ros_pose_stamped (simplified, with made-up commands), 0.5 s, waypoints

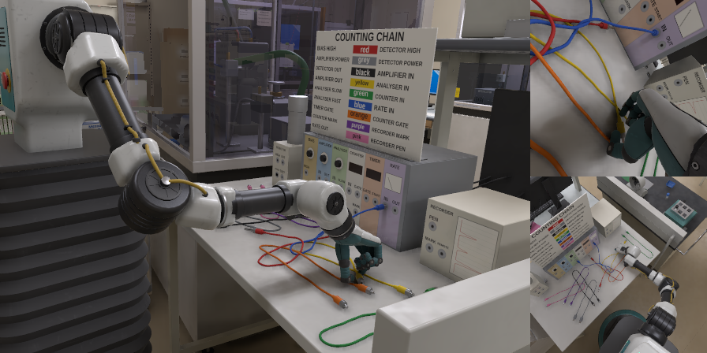R 439 -518 801, 4 -26 -97, 99 17 0, 16, tips 17 25 107, 17 69 108, 7 44 74, -10 40 65, -21 39 59. Base. Camera -262 -1063 1266, 60 75 -27, 79 -62 3
pose: {position: {x: 0.4392, y: -0.5182, z: 0.8012}, orientation: {x: 0.639, y: 0.758, z: -0.086, w: 0.099}}
gripper: {position: 0.0162}
thumb: {thumb_x: 0.0174, thumb_y: 0.0252, thumb_z: 0.1067}
index: {index_x: 0.0170, index_y: 0.0690, index_z: 0.1077}
middle: {middle_x: 0.0066, middle_y: 0.0438, middle_z: 0.0742}
ring: {ring_x: -0.0095, ring_y: 0.0402, ring_z: 0.0655}
little: {little_x: -0.0210, little_y: 0.0388, little_z: 0.0593}
base: {forward: 0.0000, left: 0.0000, turn_left: 0.000}

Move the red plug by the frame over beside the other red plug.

pose: {position: {x: 0.4403, y: -0.5187, z: 0.8045}, orientation: {x: 0.642, y: 0.756, z: -0.087, w: 0.098}}
gripper: {position: 0.0165}
thumb: {thumb_x: 0.0174, thumb_y: 0.0249, thumb_z: 0.1062}
index: {index_x: 0.0172, index_y: 0.0693, index_z: 0.1080}
middle: {middle_x: 0.0066, middle_y: 0.0440, middle_z: 0.0746}
ring: {ring_x: -0.0096, ring_y: 0.0404, ring_z: 0.0660}
little: {little_x: -0.0208, little_y: 0.0389, little_z: 0.0585}
base: {forward: 0.0000, left: 0.0001, turn_left: 0.000}
